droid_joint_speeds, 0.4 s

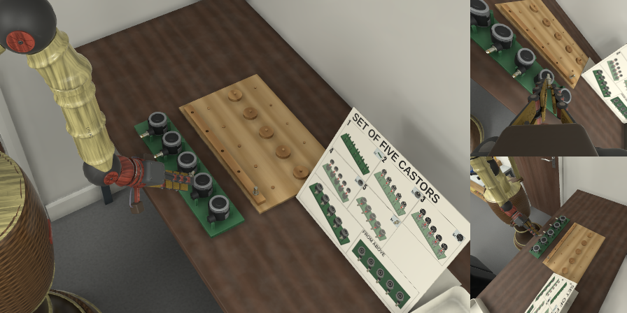R joints 8 12 47 116 -32 -42 -43, 548 23 107, 66 26 -70, 72 -46 52, 9. Torso joints 262. Base. Camera 432 -1048 1491, 14 62 -77, 97 -23 -1

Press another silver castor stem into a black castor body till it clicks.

[0.14, 0.26, 0.10, 0.06, 0.14, -0.36, 1.16, 1.00, 0.000, 0.000, 0.000, 0.000]
